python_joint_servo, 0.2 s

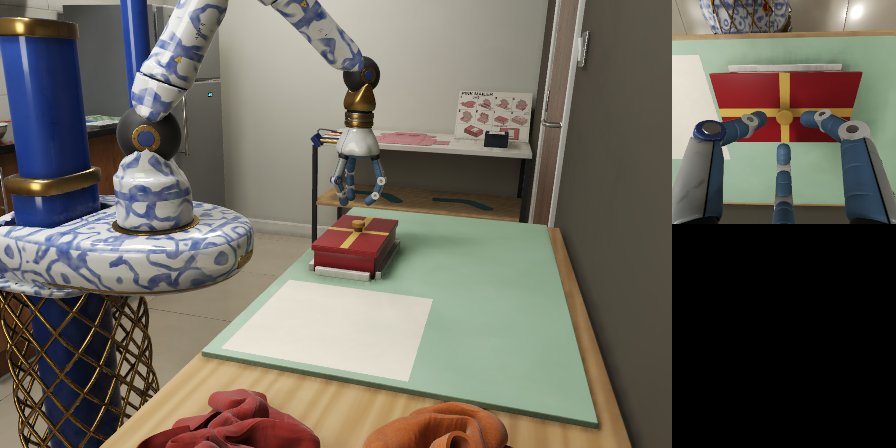R joints -29 20 7 113 -4 49 -21, 394 229 145, -2 -2 -100, 51 86 -3, 44, tips 0 -30 146, 26 15 146, -26 14 146. Torso joints 506. Base. Camera 673 -863 424, -27 92 -29, 96 29 2
arm.servo_j([-0.499, 0.351, 0.130, 1.972, -0.073, 0.849, -0.365])
arm.gripper.move(0.044)
arm.move_thumb(0.000, -0.030, 0.146)
arm.move_index(0.026, 0.015, 0.146)
arm.move_middle(-0.026, 0.014, 0.146)
torso.move(0.506)
base.move(0.000, 0.000, 0.000)

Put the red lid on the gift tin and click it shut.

arm.servo_j([-0.512, 0.235, 0.149, 1.989, -0.054, 0.948, -0.345])
arm.gripper.move(0.045)
arm.move_thumb(0.000, -0.031, 0.146)
arm.move_index(0.027, 0.015, 0.146)
arm.move_middle(-0.026, 0.015, 0.146)
